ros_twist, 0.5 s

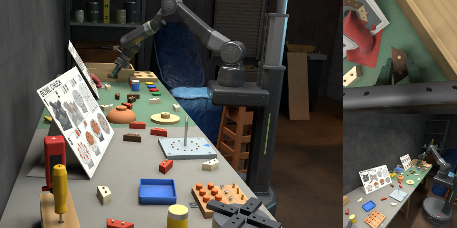R 737 -313 58, 52 1 -85, -26 -95 -17, 25. Base. Camera 460 2081 527, -4 -96 -28, -100 2 5

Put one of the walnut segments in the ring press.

twist: {linear: {x: -0.095, y: 0.238, z: 0.065}, angular: {x: -0.02, y: 0.01, z: 0.24}}
gripper: {position: 0.000}
cmd_vel: {linear: {x: 0.000, y: 0.000}, angular: {z: 0.000}}
